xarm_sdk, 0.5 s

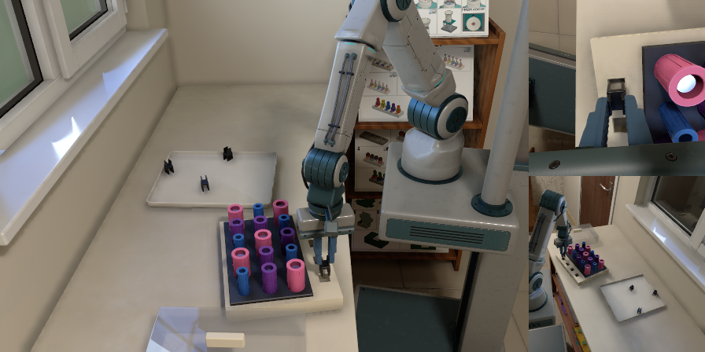R 275 380 95, -1 0 -100, 93 36 0, 16. Base. Camera 152 1232 841, 24 -81 -53, -97 -25 -5
arm.set_servo_cartesian([274.9, 380.4, 94.9, -179.7, -0.1, 111.0])
arm.set_gripper_position(125)
base.move(0.0, 0.0, 0.0)

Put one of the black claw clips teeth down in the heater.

arm.set_servo_cartesian([276.1, 379.2, 83.0, -179.8, -0.2, 110.8])
arm.set_gripper_position(78)
